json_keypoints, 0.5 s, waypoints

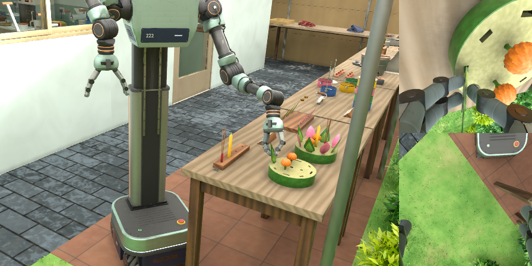R 401 -326 323, 0 0 -100, 0 100 0, 126, tips 0 -75 146, 12 74 147, -12 74 147. L 621 320 85, 48 -18 -86, 77 55 32, 2, tips 0 10 146, 12 -9 147, -12 -10 146. Base. Camera 1879 -623 763, -84 40 -37, 40 91 6
{"right": {"points": [401.5, -326.6, 442.7, 401.4, -399.3, 322.5, 401.3, -253.2, 322.9], "thumb": [0.0, -74.9, 145.6], "index": [11.5, 73.6, 146.7], "middle": [-11.5, 73.6, 146.7]}, "left": {"points": [563.3, 341.3, 188.2, 629.5, 326.5, 88.6, 612.2, 314.2, 81.5], "thumb": [0.0, 9.8, 145.7], "index": [11.5, -9.4, 146.9], "middle": [-11.5, -9.9, 146.4]}, "base": [0.0, 0.0, 0.000]}

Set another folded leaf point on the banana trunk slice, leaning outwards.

{"right": {"points": [401.5, -326.5, 442.7, 401.5, -399.3, 322.5, 401.4, -253.2, 322.9]}, "left": {"points": [517.2, 358.1, 254.3, 586.1, 348.9, 154.3, 553.2, 326.1, 142.4], "thumb": [0.0, 20.3, 145.6], "index": [11.5, -18.8, 146.9], "middle": [-11.5, -18.9, 146.4]}}
